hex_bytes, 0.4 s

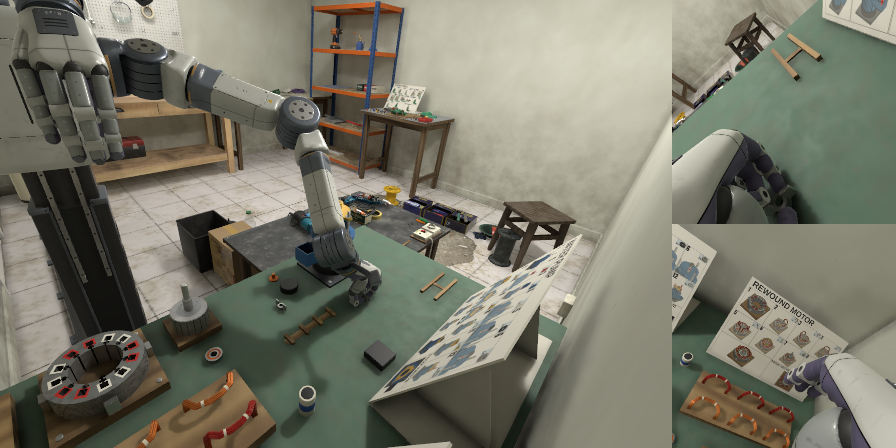R -282 108 389, 1 100 0, 59 0 -81, 96, tips 15 -12 123, 21 106 124, 4 106 125, -13 107 122, -28 104 102. L 106 541 598, 0 100 0, -74 0 -67, 5, tips 18 -31 107, 18 -60 108, 6 -43 74, -10 -40 66, -21 -39 60. Base. Camera 537, 3 48 88, 100 -6 0

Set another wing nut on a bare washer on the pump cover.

8008008008008008000008008008008008008008008008008008008008008008007FF7FE804800800800FFF7FF7C17E481282D7E88018027D08018057E18038007D7800800800
